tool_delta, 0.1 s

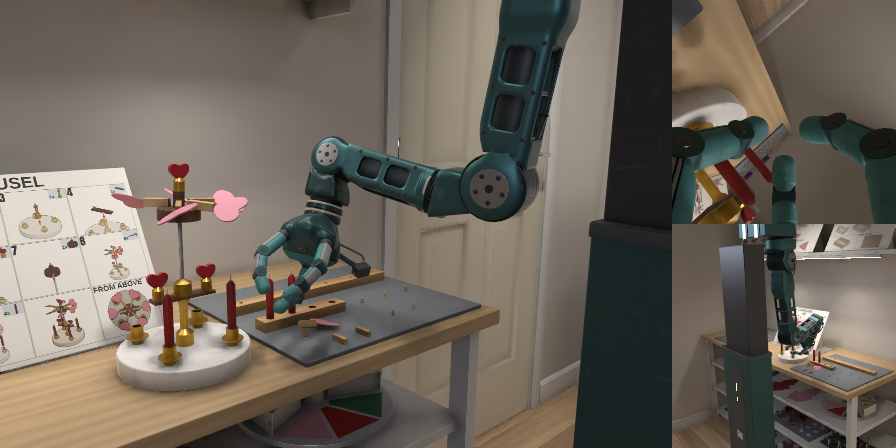R -79 250 798, -37 50 -78, -7 -86 -51, 27, tips 0 -22 152, 19 11 152, -18 11 152. Base. Camera 1162, 0 18 98, 100 0 0

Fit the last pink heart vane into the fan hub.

R499491479511519472501t500501501i500499500m500500500 B500500500
